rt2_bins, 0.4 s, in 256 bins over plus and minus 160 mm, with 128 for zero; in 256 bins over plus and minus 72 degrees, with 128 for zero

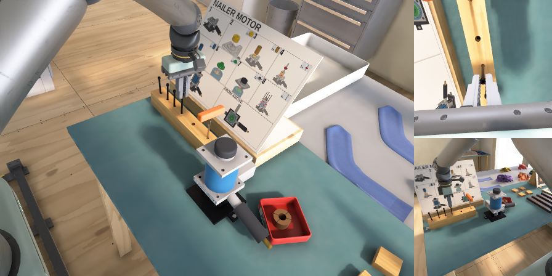R 616 219 952, 0 0 -100, -100 9 0, 9. Camera 200 -342 1474, 49 51 -71, 78 -62 9

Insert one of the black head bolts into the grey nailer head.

0 124 118 186 128 128 136 255
